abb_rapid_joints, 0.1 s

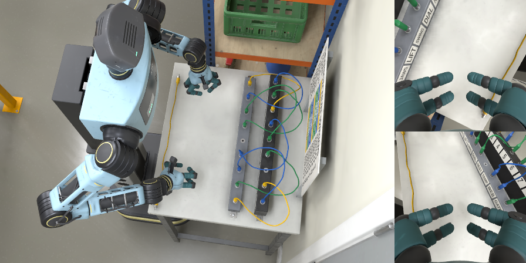R joints -60 31 -3 137 46 -40 19, 224 -138 101, 38 57 -73, 92 -31 24, 20, tips 19 -18 109, 19 18 109, -19 18 109, -19 -18 109. L joints -43 18 -4 138 22 -80 40, 243 182 84, 16 -25 -95, -90 -43 -3, 20, tips 19 18 109, 19 -18 109, -19 -18 109, -19 18 109. Torso joints 881. Base. Camera 406 -585 1849, -9 32 -94, 99 14 -4
T_ROB_R: MoveAbsJ [-59.8,31.1,-2.9,136.6,46.5,-39.7,18.9], vmax, fine, tool0;
T_ROB_R: g_MoveTo 19.8;
T_ROB_R: Set_thumb [18.6,-18.0,109.2];
T_ROB_R: Set_index [18.6,18.0,109.3];
T_ROB_R: Set_middle [-18.6,18.4,108.8];
T_ROB_R: Set_ring [-18.6,-18.1,109.1];
T_ROB_L: MoveAbsJ [-42.7,17.6,-4.4,137.6,21.6,-80.2,40.4], vmax, fine, tool0;
T_ROB_L: g_MoveTo 19.9;
T_ROB_L: Set_thumb [18.6,18.0,109.1];
T_ROB_L: Set_index [18.6,-18.1,109.1];
T_ROB_L: Set_middle [-18.6,-17.9,108.9];
T_ROB_L: Set_ring [-18.6,17.8,109.4];
Set_torso [880.8];
Set_base [0.0,0.0,0.0];

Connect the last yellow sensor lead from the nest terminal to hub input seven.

T_ROB_R: MoveAbsJ [-59.0,32.9,-1.4,137.2,40.6,-49.7,22.6], vmax, fine, tool0;
T_ROB_R: Set_thumb [18.6,-18.6,108.9];
T_ROB_R: Set_index [18.6,17.8,109.2];
T_ROB_R: Set_middle [-18.6,18.5,108.8];
T_ROB_R: Set_ring [-18.6,-18.1,109.2];
T_ROB_L: MoveAbsJ [-45.1,21.8,-4.1,137.4,22.8,-80.3,35.6], vmax, fine, tool0;
T_ROB_L: g_MoveTo 20.1;
T_ROB_L: Set_thumb [18.6,18.2,109.8];
T_ROB_L: Set_index [18.6,-18.5,108.8];
T_ROB_L: Set_middle [-18.6,-18.0,108.6];
T_ROB_L: Set_ring [-18.6,17.8,109.5];
Set_torso [881.6];
